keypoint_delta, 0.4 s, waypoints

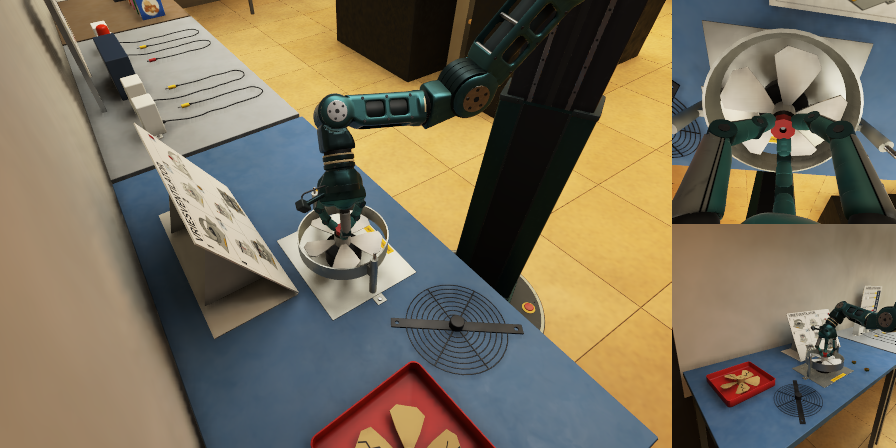R -10 619 581, 0 100 0, -15 0 99, 21, tips 0 -20 152, 16 9 152, -15 9 151. Base. Camera 717, -3 72 69, 100 4 0

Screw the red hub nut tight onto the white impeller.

R500500500509499484492500514t500538473i457475458m542475458 B500500500
